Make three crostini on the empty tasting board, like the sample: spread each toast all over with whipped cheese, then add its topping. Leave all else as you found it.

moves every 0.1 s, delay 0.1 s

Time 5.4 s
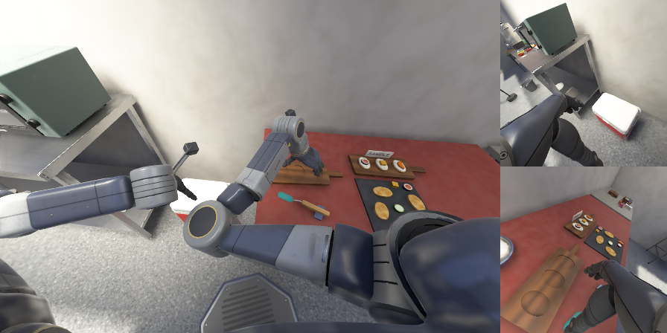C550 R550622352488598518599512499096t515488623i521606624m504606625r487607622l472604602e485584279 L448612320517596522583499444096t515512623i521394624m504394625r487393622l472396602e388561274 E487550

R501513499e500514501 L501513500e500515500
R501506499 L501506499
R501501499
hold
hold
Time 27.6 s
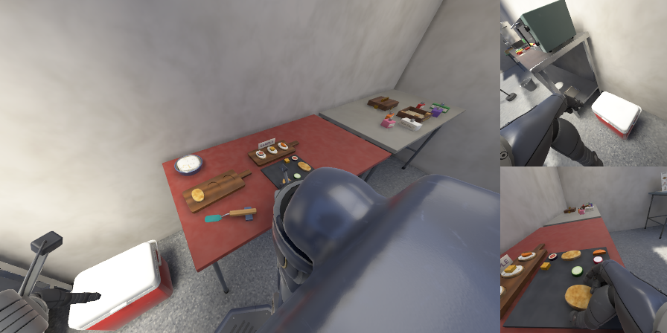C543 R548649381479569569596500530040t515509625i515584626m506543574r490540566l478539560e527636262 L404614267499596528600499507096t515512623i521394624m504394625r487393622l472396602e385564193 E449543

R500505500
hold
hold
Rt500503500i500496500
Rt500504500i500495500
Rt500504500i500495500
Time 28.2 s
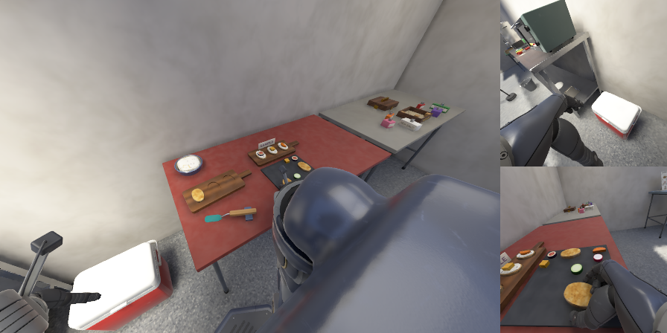C543 R548651381479569569596500529040t515509625i515584626m506543574r490540566l478539560e528636262 L404614267499596528600499507096t515512623i521394624m504394625r487393622l472396602e385564193 E449543

Rt500504500i500495500
Rt500503500i500495500
Rt500503500i500495500
Rt500499500i500498500
Rt500504499i500496499
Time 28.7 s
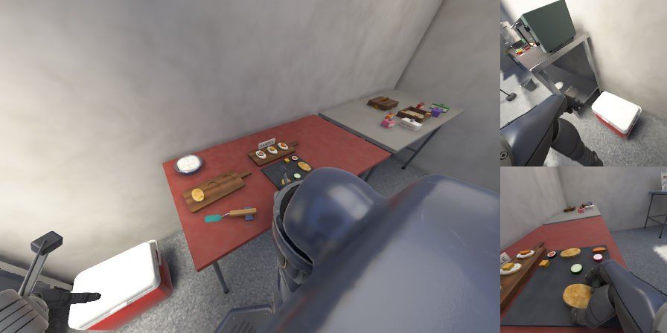C543 R548651381479569569596500529031t515514625i515576626m506543574r490540566l478539560e527636262 L404614267499596528600499507096t515512623i521394624m504394625r487393622l472396602e385564193 E449543

Rt501509499i501492499m500500498r500500497l501501498
Rt501513498i501489498m500500497
Rt501511499m500500497r500500497l501501497
Rt501512499i501488498m500500497r500500497
Rm500500497l500500498
Rm500500497r500500497l500500498
Rm500500497l500500498
R501499499m500500497r499500497l500501498
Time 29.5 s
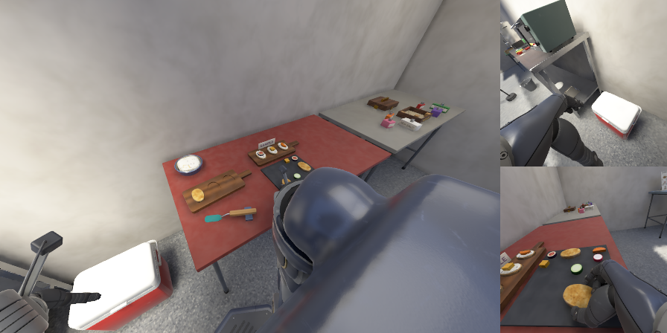C543 R548651381479569569596500529027t515517624i515573625m506544568r491540560l479540555e527636262 L404614267499596528600499507096t515512623i521394624m504394625r487393622l472396602e385564193 E449543

R501496499
R500492499m500500497r500501498l500501498
R497486499
R491480498500499500500
R479477496500497500500t500512498m500502499r500501499l500501499
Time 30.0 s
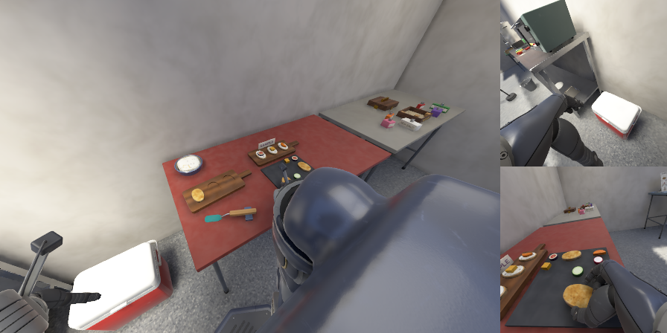C543 R547646380479569569596500529027t515517624i515573625m506544563r490541557l478541552e527636262 L404614267499596528600499507096t515512623i521394624m504394625r487393622l472396602e385564193 E449543

R467476494500495500500
R458480492500494500500
R453486491500494500500t501511498r499501499
R450492491500494500500
R450496491500494500500
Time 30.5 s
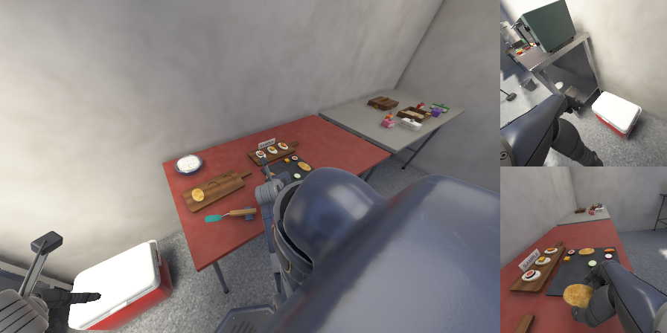C543 R526636377473570566592500539027t515517624i515574625m506546563r490542556l478542551e530637263 L404614267499596528600499507096t515512623i521394624m504394625r487393622l472396602e385564193 E449543

R450498491500494500500
R449499491500494501500
R449500491500494501500
R450501491500494500500
R450503491500494500500
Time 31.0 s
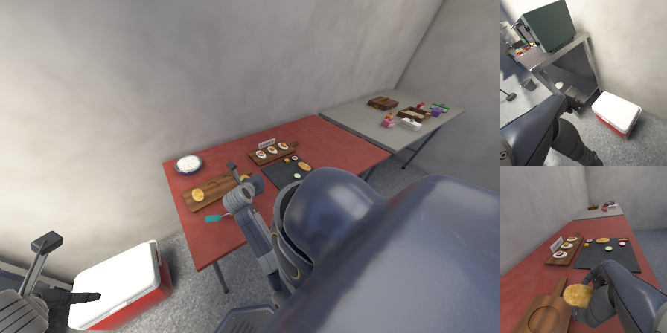C543 R497636372465569563587500548027t515517624i515574625m506546563r490543556l478542551e532637269 L404614267499596528600499507096t515512623i521394624m504394625r487393622l472396602e385564193 E449543

R451505491500494500500
R455508491500494500500
R461510493500495500500
R471509495499496501500
R482507496500497501500
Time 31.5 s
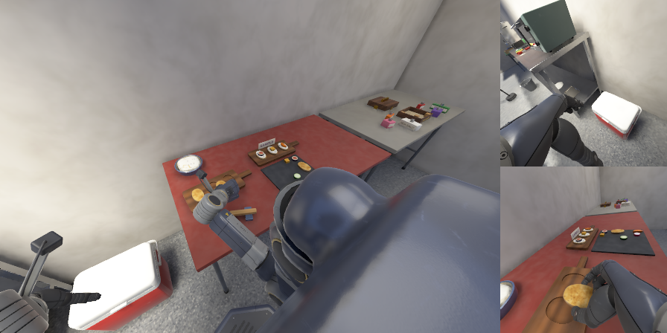C543 R472640367460569560582499557027t515517624i515574625m506546563r490543556l478542551e528638278 L404614267499596528600499507096t515512623i521394624m504394625r487393622l472396602e385564193 E449543

R492504497
hold
R501499500
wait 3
R501499500
hold
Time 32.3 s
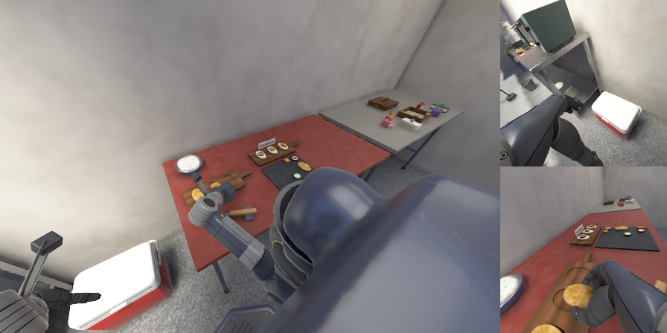C543 R468641367458569559581500558027t515517624i515574625m506546563r490543556l478542551e527638280 L404614267499596528600499507096t515512623i521394624m504394625r487393622l472396602e385564193 E449543

hold
R496503508
R491506516499500500500
R488509519499499500500
R488510518
R493510511
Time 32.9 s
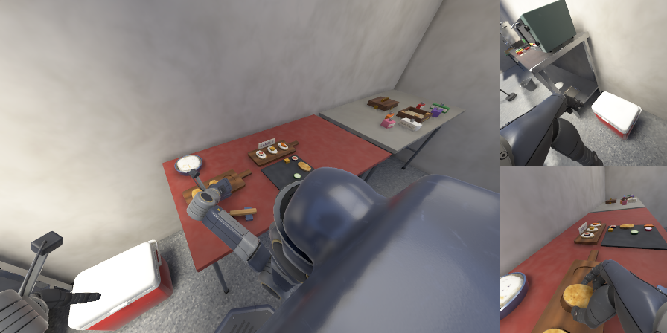C543 R464645373458570558581500559027t515517624i515574625m506546563r490543556l478542551e523638284 L404614267499596528600499507096t515512623i521394624m504394625r487393622l472396602e385564193 E449543

R498509503t501508499i501491499
R500505500t500503500i500497500
Rt500499500i500501500
R501500499t500498500i500502500
Rt500497500i500503500
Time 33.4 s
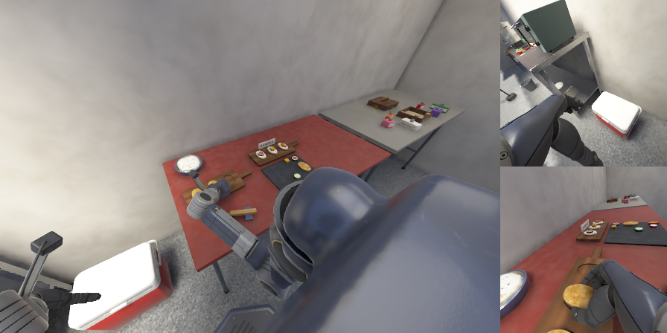C543 R462648376458570558581500559030t515515624i515576626m506546563r490543556l478542551e522637285 L404614267499596528600499507096t515512623i521394624m504394625r487393622l472396602e385564193 E449543

Rt500496500i500504500
Rt500495500i500506500m500499505r500500503l501498503
Rt500497500i500505500m500499506r500499504l500499503
Rm500500506r500498507l500498505
Rm500500506r500499504l500499503
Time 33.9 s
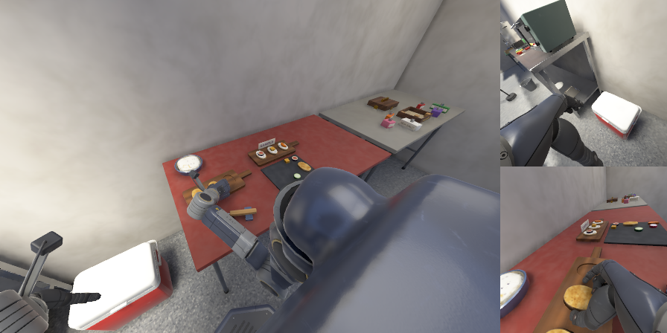C543 R463648375458570558581500559038t515510624i515582626m506544568r490542559l478541554e522637285 L404614267499596528600499507096t515512623i521394624m504394625r487393622l472396602e385564193 E449543

Rm500499505r500501503l500500503
Rm500499504r500500502l501500502
Rr500500502
Rl501500501
Rr500499501l500500501
R501498500
R502490500r500499501
